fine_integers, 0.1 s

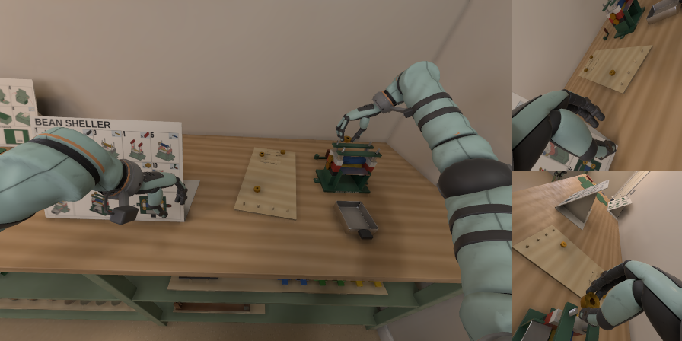R 588 -448 216, 0 2 -100, 54 84 2, 18, tips 13 22 104, 20 52 106, 6 53 105. L 460 84 162, 0 0 -100, -76 65 0, 30, tips 12 -18 105, 20 -61 105, 5 -61 105. Base. Camera 174 -24 476, 75 -22 -63, -24 -97 4
58796,-44795,21625,-8853,-30126,-255,1779,1272,2240,10433,1999,5217,10594,594,5342,10481,45967,8433,16181,-13233,28492,-10,3015,1218,-1793,10481,2045,-6077,10514,506,-6058,10543,0,0,0

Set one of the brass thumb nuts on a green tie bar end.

58837,-45347,21133,-8685,-30169,-42,280,1460,3838,9979,1833,4246,10292,547,4668,10200,45946,8471,16183,-13238,28507,-20,2986,1233,-1856,10481,2042,-6083,10512,500,-6010,10544,9,8,-3
